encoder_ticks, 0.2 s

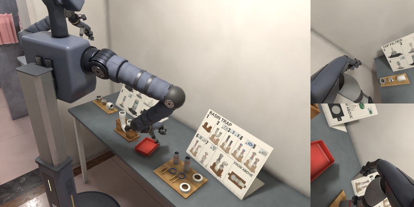R joints 21 78 -100 122 -41 -73 99, 288 -405 149, 24 -45 -86, 97 12 21, 61, tips 15 9 124, 23 84 126, 6 84 125, -10 40 66, -21 39 60. L joints 74 63 -45 123 69 -98 50, 484 272 546, 0 0 -100, -100 0 0, 96, tips 15 12 123, 21 -106 124, 4 -106 125, -13 -107 122, -28 -104 102. Torso joints 918. Base. Camera -703 -885 1001, 77 41 -50, 48 -87 3
2290,2936,915,3439,1578,1219,3176,61,15,9,124,23,84,126,6,84,125,-10,40,66,-21,39,60,2886,2762,1535,3453,2835,937,2619,96,15,12,123,21,-106,124,4,-106,125,-13,-107,122,-28,-104,102,918,0,0,2048

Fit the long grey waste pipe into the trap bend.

2294,3011,936,3418,1617,1329,3288,60,15,9,124,23,85,126,6,85,125,-10,40,65,-21,39,60,2886,2762,1535,3453,2835,937,2618,96,15,12,123,21,-106,124,4,-106,125,-13,-107,122,-28,-104,102,918,0,0,2048
